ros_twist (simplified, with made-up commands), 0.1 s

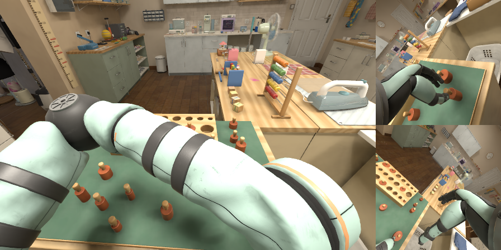R 463 -100 434, 0 0 -100, 100 0 0, 81, tips 13 -10 103, 18 89 104, 3 90 105. L 393 -107 94, 0 0 -100, -92 40 0, 24, tips 13 -21 104, 20 -57 105, 5 -58 105. Base. Head 7 20. Camera 237 11 410, 79 12 -60, 12 -99 -4

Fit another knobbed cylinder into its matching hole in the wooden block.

right_twist: {linear: {x: 0.000, y: 0.000, z: 0.000}, angular: {x: 0.00, y: 0.00, z: 0.00}}
right_gripper: {position: 0.081}
right_thumb: {thumb_x: 0.000, thumb_y: 0.000, thumb_z: 0.000}
right_index: {index_x: 0.000, index_y: 0.000, index_z: 0.000}
right_middle: {middle_x: 0.000, middle_y: 0.000, middle_z: 0.000}
left_twist: {linear: {x: 0.002, y: 0.006, z: -0.080}, angular: {x: 0.00, y: 0.00, z: 0.00}}
left_gripper: {position: 0.014}
left_thumb: {thumb_x: 0.000, thumb_y: 0.000, thumb_z: 0.000}
left_index: {index_x: 0.000, index_y: 0.010, index_z: 0.000}
left_middle: {middle_x: 0.000, middle_y: 0.000, middle_z: 0.000}
cmd_vel: {linear: {x: 0.000, y: 0.000}, angular: {z: 0.00}}
head: {pan: 0.00, tilt: 0.00}
